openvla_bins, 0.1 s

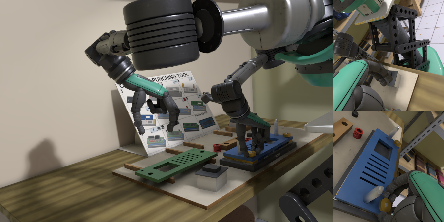R 250 119 940, 9 98 19, 81 -18 56, 24, tips 15 28 124, 23 66 125, 6 67 125, -10 40 66, -21 39 59. L -26 39 761, 10 98 18, -99 11 -5, 53, tips 15 -13 124, 24 -81 125, 6 -81 125, -10 -40 66, -21 -39 60. Base. Camera 1178, -9 -98 -18

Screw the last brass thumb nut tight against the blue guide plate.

128 128 128 126 108 124 52 128 131 127 128 127 128 128 126 128 128 128 128 128 128 127 128 128 128 128 128 128 140 128 128 128 128 128 128 128 128 128 128 128 128 128 128 128 128 128 128
